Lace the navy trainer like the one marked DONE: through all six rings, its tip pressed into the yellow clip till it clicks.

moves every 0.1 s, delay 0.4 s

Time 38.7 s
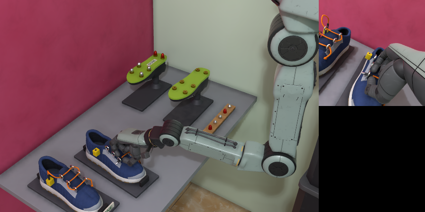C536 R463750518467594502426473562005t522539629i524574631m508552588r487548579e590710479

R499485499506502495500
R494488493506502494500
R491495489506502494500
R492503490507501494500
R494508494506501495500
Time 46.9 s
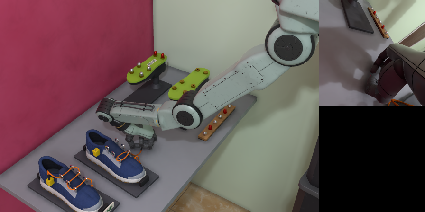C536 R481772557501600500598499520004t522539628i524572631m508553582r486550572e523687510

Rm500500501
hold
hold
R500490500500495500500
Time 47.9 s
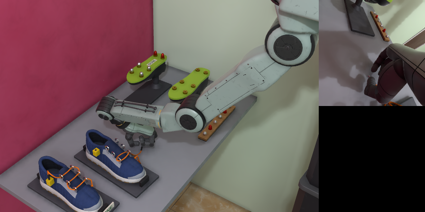C536 R480768557501600500596500528007t522538628i524575631m508553589r487549580e527691508

R501500502501460501500
R501500502501460501500
R501500502500461501500
R501501501500463501500
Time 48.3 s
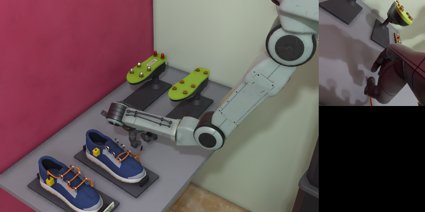C536 R481767558501600499565500576007t522538628i524575631m508553589r487549580e542701498

R500501501501465501500
R500500501501468501500
R500500501500471501500
R500501501500472501500
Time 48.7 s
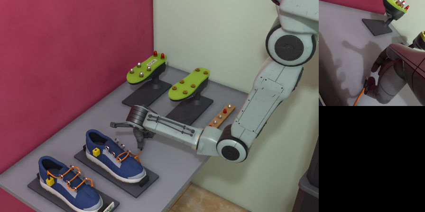C536 R481767558501600499510501599007t522538628i524575631m508553589r487549580e560708492

R500500501500473501500
R500500501500474501500
R499500501500474501500
R500500501500474500500
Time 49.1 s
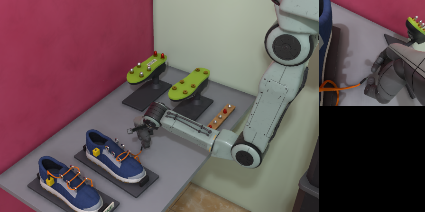C536 R481767559501600500462501592007t522538628i524575631m508553589r487549580e570710488

R500500501500474500500
R500500501499474500500
R500500501499474500500
R500501501500473500500
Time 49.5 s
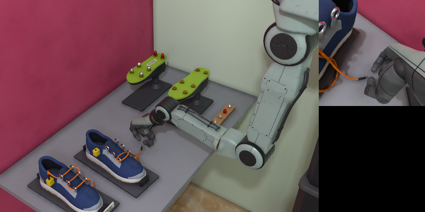C536 R481767559500600500428500569007t522538628i524575631m508553589r487549580e573710488

R500500501500472500500
R500500501499479500500
R500500501499491500500
hold
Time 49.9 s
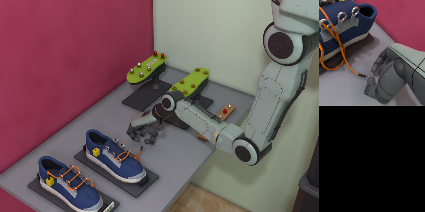C536 R481767559501600500406501535007t522538628i524575631m508553589r487549580e571709492

hold
R499500498
R498503490500502500500
R497506482500503500500
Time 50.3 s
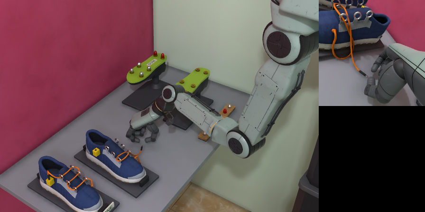C536 R481767560500600500400500506007t522538628i524575631m508553589r487549580e567708498

R496508481500503500500
R497509484500503500500
R498510490
R499510497
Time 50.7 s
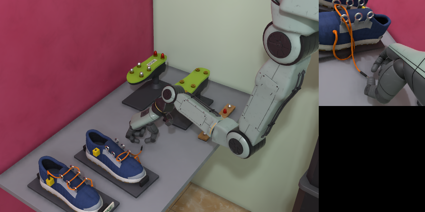C536 R480767558501600500400501507007t522538628i524575631m508553589r487549580e568708497

hold
R501502500
hold
hold
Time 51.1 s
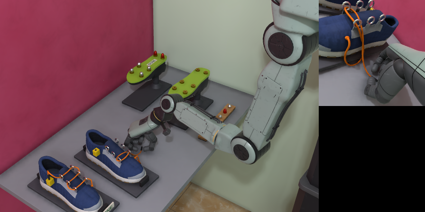C536 R479771551501600500401501511007t522538628i524575631m508553589r487549580e570709493

Rt500503500i500497500
Rt500504500i500495500
Rt500504500
Rt500503500i500496501
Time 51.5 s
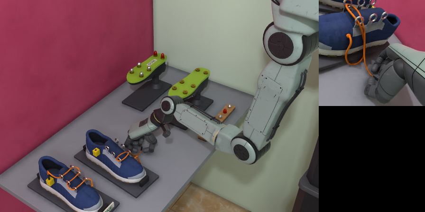C536 R479773551500600500401500511006t522538628i524575630m508553589r487549580e570709492

Rt500503500i500496501
Ri501496501
Rt500503500i501495500
Rt500504500i501495500
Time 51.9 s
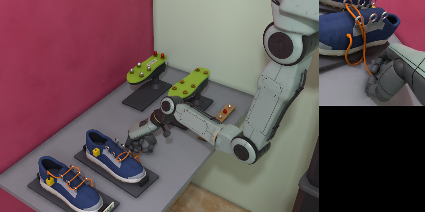C536 R479773551500600500401500511000t522542628i524570630m508553589r487549580e570709492

Rt500504500i500496500
Rt500504500i500496500
Rt500499499i500495499
Rt500502499i500498499
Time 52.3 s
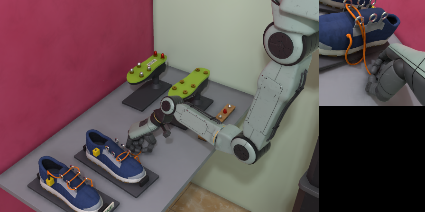C536 R479773551500600500401500511000t522545629i525565630m508553589r487549580e570709492

Rt501505497i501496498m500500498r500500498
Rm500500496r500500496
hold
Rm500500496r500500497
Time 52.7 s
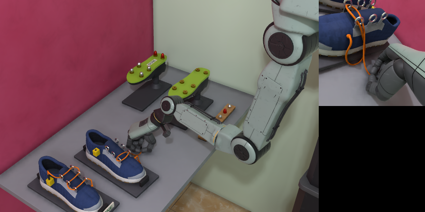C536 R479772551500600500401500511000t522545629i525563631m508553589r487549580e570709492

Rm500500497r500501497
hold
hold
Rm500500499
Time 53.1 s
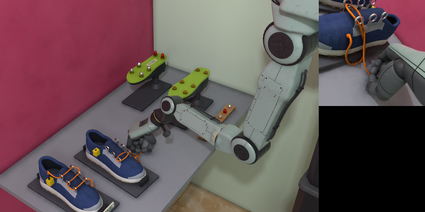C536 R479773551500600500401500511000t522546629i525563631m508553586r487549576e570709492

hold
hold
hold
hold
hold
